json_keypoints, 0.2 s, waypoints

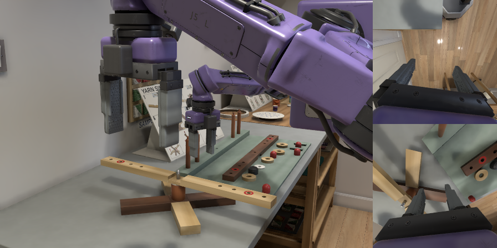R 427 -86 131, 1 1 -100, -49 -87 -1, 50. L 260 500 354, 0 0 -100, -98 21 0, 94. Base. Camera -24 935 490, 43 -87 -24, -90 -44 0
{"right": {"points": [425.8, -86.4, 251.1, 443.7, -55.1, 131.5, 409.5, -116.0, 130.8]}, "left": {"points": [260.2, 499.9, 473.7, 204.6, 512.3, 353.6, 316.1, 488.2, 353.7]}, "base": [0.0, 0.0, 0.000]}

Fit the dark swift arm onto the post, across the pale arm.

{"right": {"points": [414.5, -159.6, 244.1, 438.7, -134.4, 124.1, 390.4, -184.8, 124.1]}, "left": {"points": [260.1, 500.1, 473.7, 204.6, 512.6, 353.7, 316.0, 488.5, 353.7]}}
